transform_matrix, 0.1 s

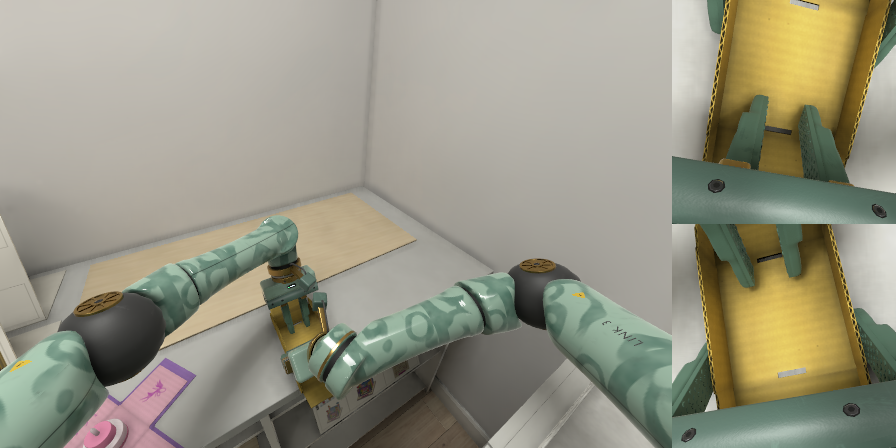R 483 -19 16, 59 19 -79, 31 -95 0, 98. L 543 2 19, -33 -11 -94, -31 95 0, 26. Base. Camera 178 -17 529, 81 -15 -56, -18 -98 0
right matrix: 0.748 0.312 0.587 0.483 0.245 -0.950 0.192 -0.019 0.617 0.000 -0.787 0.016; gripper: 0.098
left matrix: -0.892 -0.311 -0.329 0.543 -0.292 0.951 -0.105 0.002 0.345 0.002 -0.939 0.019; gripper: 0.026
base: 0.000 0.000 0.000

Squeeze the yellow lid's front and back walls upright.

right matrix: 0.751 0.312 0.582 0.484 0.249 -0.950 0.188 -0.018 0.612 0.003 -0.791 0.011; gripper: 0.094
left matrix: -0.892 -0.311 -0.329 0.544 -0.293 0.950 -0.106 0.003 0.345 0.002 -0.939 0.033
